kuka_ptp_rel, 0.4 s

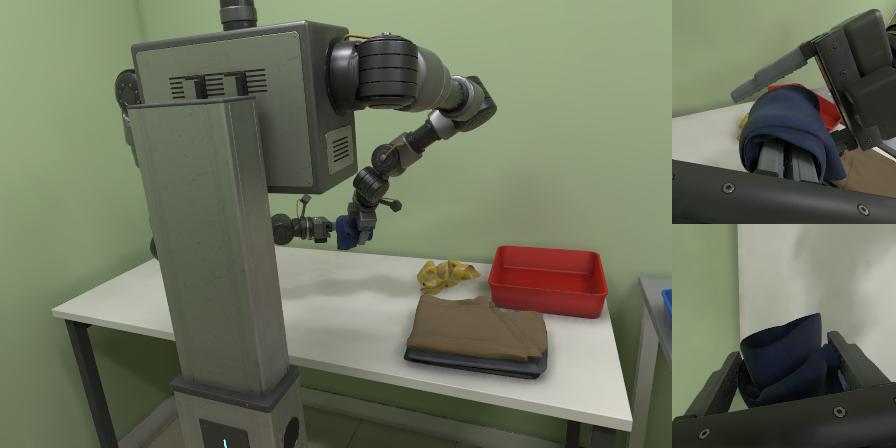R joints 80 17 -124 107 -20 -46 35, 514 -21 205, 51 40 -76, -67 -38 -64, 84. L joints 3 10 -22 93 -36 0 18, 493 -7 221, 54 -84 -8, -82 -55 14, 4. Torso joints 931. Base. Camera -715 -499 636, 87 39 -30, 39 -92 -8

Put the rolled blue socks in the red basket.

R: GRIP(79.3)
L: GRIP(0.0)
